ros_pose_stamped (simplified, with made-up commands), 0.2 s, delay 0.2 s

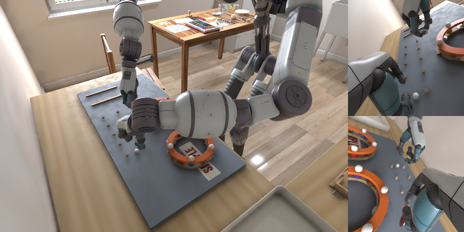R 711 -74 847, 2 1 -100, 71 70 2, 3, tips 24 41 134, 27 72 136, 9 56 79. L 813 137 835, 1 -3 -100, -27 96 -3, 12, tips 24 -35 133, 26 -81 135, 9 -54 92. Base. Camera 989 676 1428, -43 -63 -64, -82 57 -1
right_pose: {position: {x: 0.7114, y: -0.0742, z: 0.8466}, orientation: {x: 0.384, y: 0.923, z: 0.008, w: 0.010}}
right_gripper: {position: 0.0031}
right_thumb: {thumb_x: 0.0236, thumb_y: 0.0405, thumb_z: 0.1336}
right_index: {index_x: 0.0269, index_y: 0.0721, index_z: 0.1360}
right_middle: {middle_x: 0.0087, middle_y: 0.0558, middle_z: 0.0792}
left_pose: {position: {x: 0.8133, y: 0.1369, z: 0.8350}, orientation: {x: -0.136, y: 0.991, z: -0.016, w: 0.002}}
left_gripper: {position: 0.0118}
left_thumb: {thumb_x: 0.0241, thumb_y: -0.0353, thumb_z: 0.1330}
left_index: {index_x: 0.0258, index_y: -0.0812, index_z: 0.1352}
left_middle: {middle_x: 0.0089, middle_y: -0.0539, middle_z: 0.0922}
base: {forward: 0.0000, left: 0.0000, turn_left: 0.000}

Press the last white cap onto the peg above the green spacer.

right_pose: {position: {x: 0.6233, y: -0.0156, z: 0.8465}, orientation: {x: 0.383, y: 0.923, z: 0.008, w: 0.008}}
right_gripper: {position: 0.0000}
right_thumb: {thumb_x: 0.0258, thumb_y: 0.0554, thumb_z: 0.1266}
right_index: {index_x: 0.0298, index_y: 0.0581, index_z: 0.1279}
right_middle: {middle_x: 0.0087, middle_y: 0.0558, middle_z: 0.0793}
left_pose: {position: {x: 0.8142, y: 0.1393, z: 0.8288}, orientation: {x: -0.131, y: 0.991, z: -0.012, w: 0.004}}
left_gripper: {position: 0.0120}
left_thumb: {thumb_x: 0.0241, thumb_y: -0.0351, thumb_z: 0.1328}
left_index: {index_x: 0.0259, index_y: -0.0806, index_z: 0.1351}
left_middle: {middle_x: 0.0089, middle_y: -0.0539, middle_z: 0.0924}
base: {forward: -0.0001, left: 0.0000, turn_left: 0.000}
